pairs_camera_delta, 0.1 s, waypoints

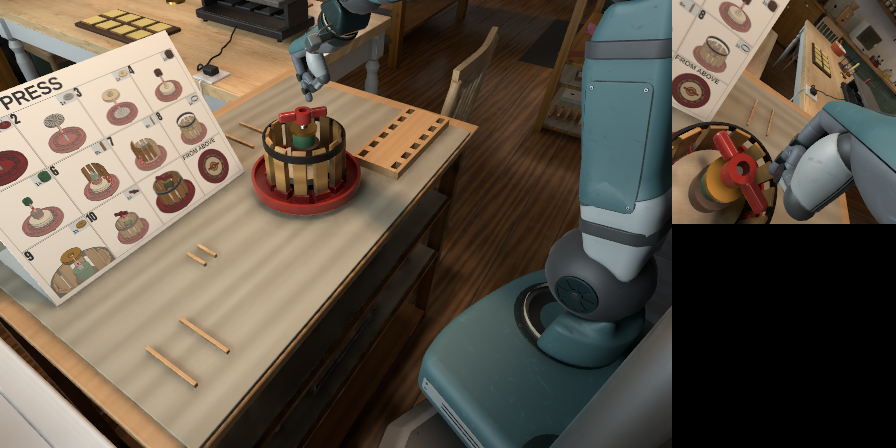R -48 -237 814, 0 73 69, -64 -53 56, 0, tips 22 45 80, 17 47 124, 6 43 75. Base. Camera 572, 0 -73 -68

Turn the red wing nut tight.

position x=+7 y=+13 z=+7 rotation rx=-0.4 ry=-0.1 rz=+0.3 thumb thumb_x=-1 thumb_y=+0 thumb_z=+0 index index_x=-1 index_y=+1 index_z=+0 middle middle_x=+0 middle_y=+0 middle_z=+0 | base forward=+0 left=+0 turn_left=+0.0
